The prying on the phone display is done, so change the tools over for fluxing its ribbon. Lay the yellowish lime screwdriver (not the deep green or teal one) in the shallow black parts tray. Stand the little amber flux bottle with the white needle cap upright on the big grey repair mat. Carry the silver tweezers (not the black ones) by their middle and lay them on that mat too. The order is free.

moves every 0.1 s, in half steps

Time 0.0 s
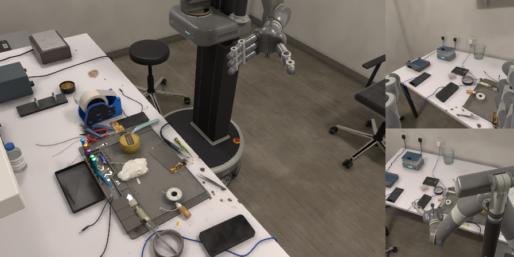C542 R561628468467518407407512535153t500408676i530590678m500590678r470590678e540535570

hold
R500504500
R500516500e500516500
R500532500e499532503
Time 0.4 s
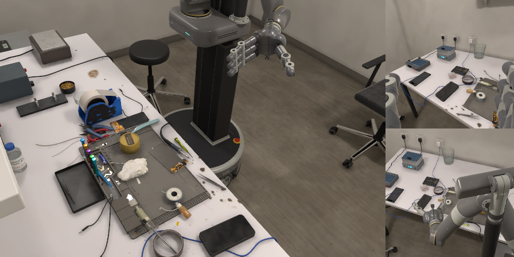C542 R561630468467518407407512535153t500408676i530590678m500590678r470590678e540536570

R500544500e500544500
R500552500e504548494
R500550500e504546494
R500542500e500542500
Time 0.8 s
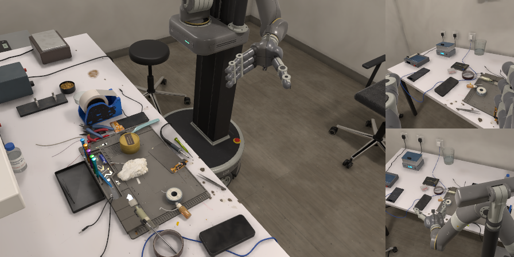C542 R561642468467518407407512535153t500408676i530590678m500590678r470590678e541547569

R499542503e500542500
R499542503e500542500
R500540500e500540500
R500536500e499538503
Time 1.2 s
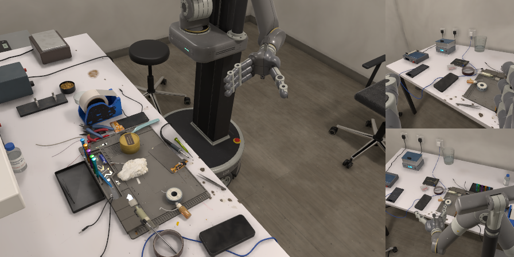C542 R561650468467518407407512535153t500408676i530590678m500590678r470590678e541556569

R500530500e496536506
R500520500e494528510
Re495512504
hold
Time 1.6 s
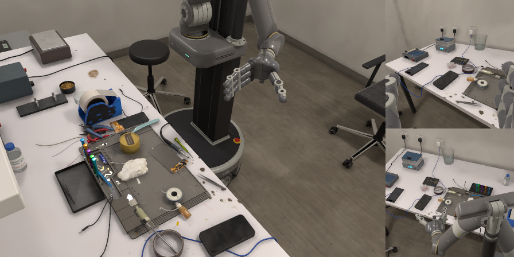C542 R561654468467518407407512535153t500408676i530590678m500590678r470590678e540561570

hold
hold
hold
Ri500502499r500502499
Ri500510495r500510495
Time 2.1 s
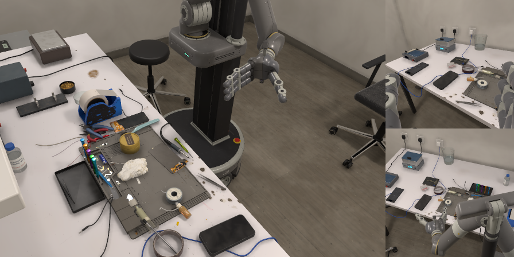C542 R561654468467518407407512535153t500408676i530591678m500590678r470591678e540561570

Ri500520490r500520490
Ri500523487r500523487
Ri500524484r500524484
hold
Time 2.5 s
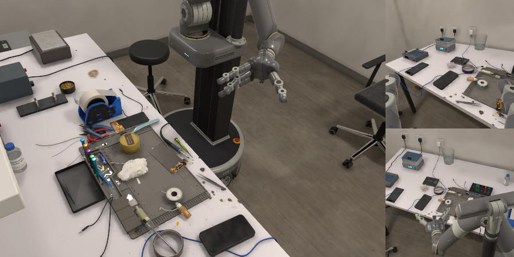C542 R561654468467518407407512535153t500407676i530618662m500590678r470618662e540561570

Ri500510492r500510492
hold
hold
R493508494505494502500t500508500m500493500
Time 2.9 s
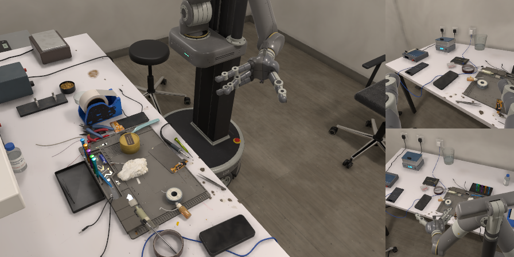C542 R561654468468519407407512535153t500408676i530624657m500590678r470624657e540561570

R486518489508488503500t500512500m500488500
R479528483513484505500t500511500m500489500
R475534481517480508500t500509499m500490499
R474536477519476507500t500508499m500489499
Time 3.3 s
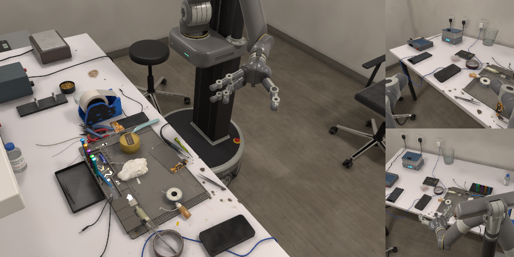C542 R556661464479527406403504523130t500421676i530625657m500575678r470625657e535560569

R472540478520476508500t500507500m500489500
R471542476520474508500t500507500m500488500
R471542476520472508500t500507500m500488500
R469542477520472510500t500507500m500488500
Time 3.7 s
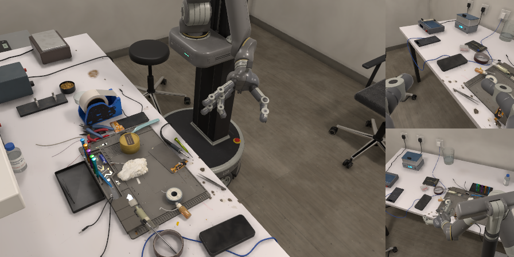C542 R551670458494539408400495504107t500430676i530625657m500560678r470625657e528560567

R469542477519474511500t500508499m500488500
R471540476519472511500t500508499m500488499
R470540474519472511500t500509500m500488494
R470540474517472512500t500509500m500488488
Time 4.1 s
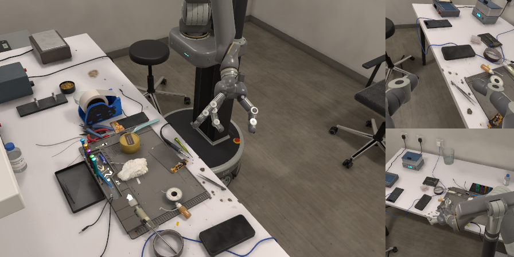C542 R545680453508551414402486483083t500438676i530625657m500544674r470625657e521561563

R472542473517472512500t500510500m500487484
R472542473517470512500t500510500m500489488
R471540476515470513500t500510499m500489494
R471540476515472513500t500512492m500490498
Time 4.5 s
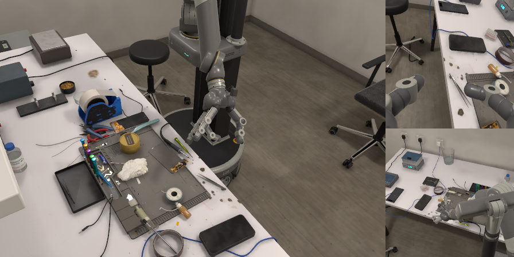C542 R539690447520562424410480460057t500450675i530625657m500529661r470625657e511565556

R473540475515472513500t500512487m500487499
R472540473513470514500t500512484m500495500
R472540473513470514500t500511488m500495500
R473540475513470514500t500509494m500497500
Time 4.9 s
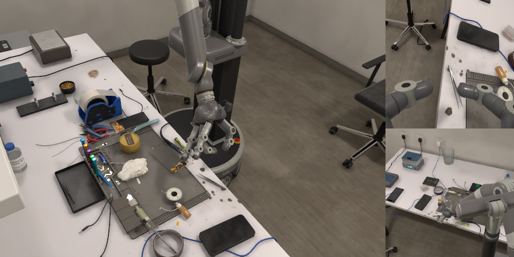C542 R534698443527571435422476442034t500464660i530625657m500521660r470625657e495573548

R475538474511472515500t500507498
R475536474510472513500t500506500
R478532477510474511500t500505501
R478526482507480510500t500506500
